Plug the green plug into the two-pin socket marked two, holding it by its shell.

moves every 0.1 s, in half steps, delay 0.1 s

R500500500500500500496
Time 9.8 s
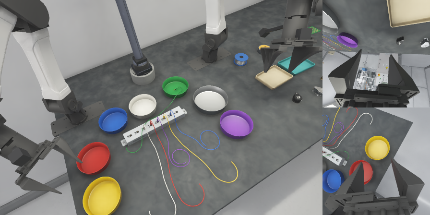C550 R434609291559576472457500410075 L585610369493583445600509502075

R507498508498490504500
R518494523494476508496
R531488541489458512500
R545482557485442517496
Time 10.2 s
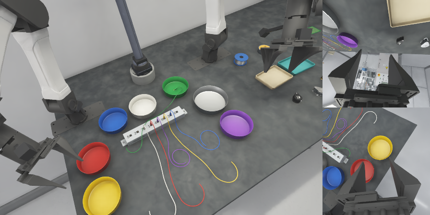C550 R436608294559577476466497406067 L585610369493583445600509502075

R553480568481432519500
R557480577480428521496
R557484581479426519500
R559484582480426517496
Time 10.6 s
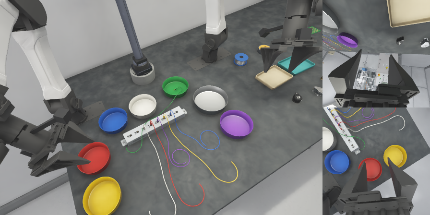C550 R448604309556583496519482403059 L585610369493583445600509502075

R560488580481426515500
R562490581479426514496
R559492582478426511500
R557494581478426511496
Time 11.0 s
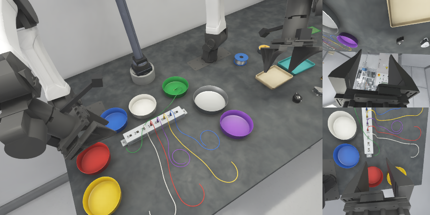C550 R459603323548587509559475424051 L585610369493583445600509502075

R557496581481424510500
R556500583481426510496
R556502583481424510500
R553504581482424509496
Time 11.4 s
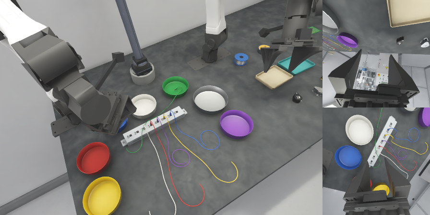C550 R471602339536592518589471466043 L585610369493583445600509502075

R553506577483424507500
R549508575483424507496
R549510570484424505500
R548512568484424505500
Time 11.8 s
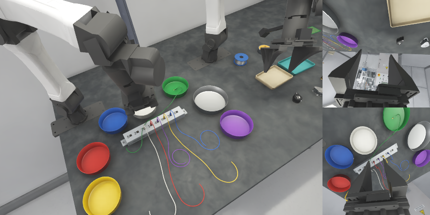C550 R484603355520595522593474525035 L585610369493583445600509502075

R547514565485424503500
R545514561485424503500
R542518558485424503500
R538520553485424503500
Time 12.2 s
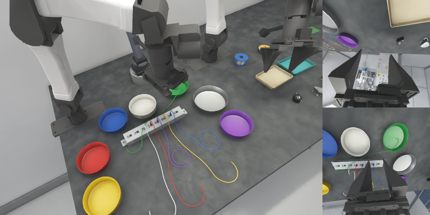C550 R492606366510598520573479565035 L585610369493583445600509502075

R533522549487424504500
R532524543487424503500
R529528540487424503500
R526530536487422503500
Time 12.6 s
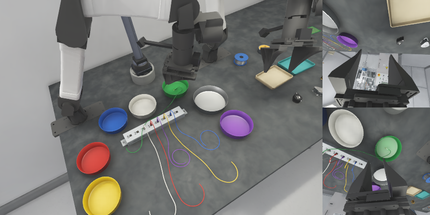C550 R499610375500599513531487594035 L585610369493583445600509502075

R523532530487422503500
R518536523487424503500
R512536515487428503500
R507532508489438503500
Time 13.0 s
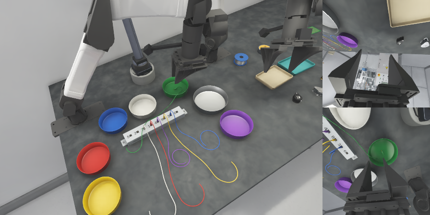C550 R504616381495600504479495598035 L585610369493583445600509502075

R504526505492450503500
R502520501495462502500
R502514501496476500500
hold
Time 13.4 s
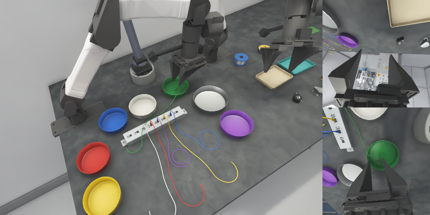C550 R505620381494600497450499586035 L585610369493583445600509502075

hold
hold
R503532520502498501505
R508558538506496501500
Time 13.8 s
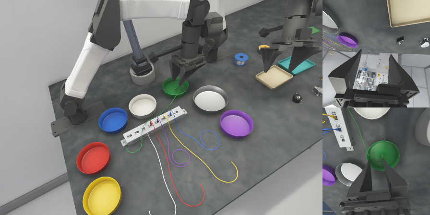C550 R505621382494600497448500585038 L585610369493583445600509502075

R505566534505498503500
R502552519504500502500
R499530506502500501500
hold
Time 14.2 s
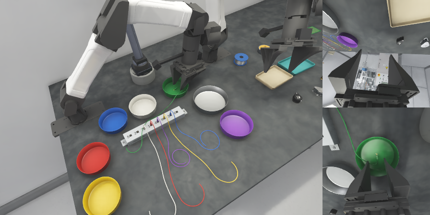C550 R506631387494600500447497585040 L585610369493583445600509502075

R499508502
hold
hold
hold
R497504505504504502482
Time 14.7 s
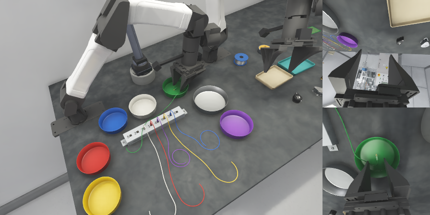C550 R506631387494600500447497585040 L585610369493583445600509502075

R496504507504506502476
R497508510504504502500
R498510504
R498512504
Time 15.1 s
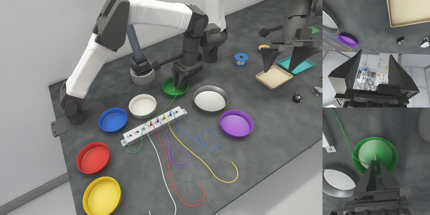C550 R506632388493600502449495586016 L585610369493583445600509502075

R497512501
R497512501
R496512503501502503484
hold
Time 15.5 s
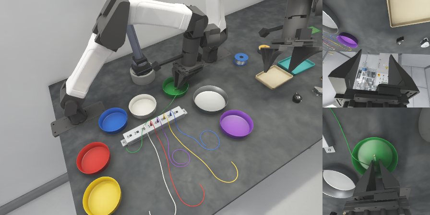C550 R505632388493600502449495586016 L585610369493583445600509502075

hold
R499512502500500500500
hold
hold
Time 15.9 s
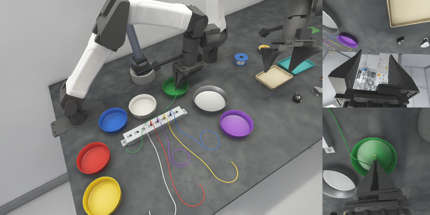C550 R505632388494600502450495586004 L585610369493583445600509502075

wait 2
R499488497500502500500
R496460491499508497500
R489430478498520490500
R483410460497532480500
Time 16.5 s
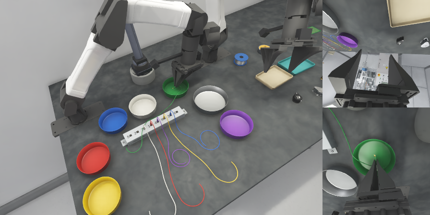C550 R504628387493600501452496588004 L585610369493583445600509502075

R478412443496542473500
R472428436494546472500
R466450435495548475500
R466464435495548475500
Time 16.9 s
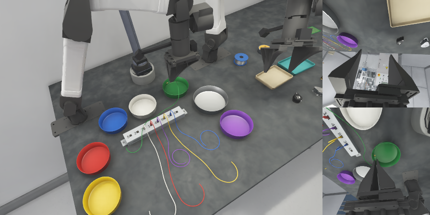C550 R499612374513599497483505598004 L585610369493583445600509502075

R467472433495548475500
R470474432494548472500
R470480432494548472500
R470484432494546472500
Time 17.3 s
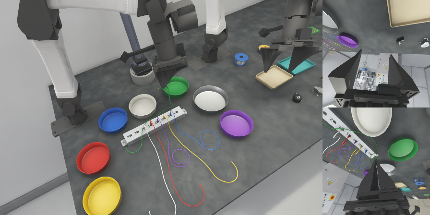C550 R493607363526596488513509599004 L585610369493583445600509502075

R468490432494548472500
R468494432494548472500
R468498432494548472500
R467502433494546472500
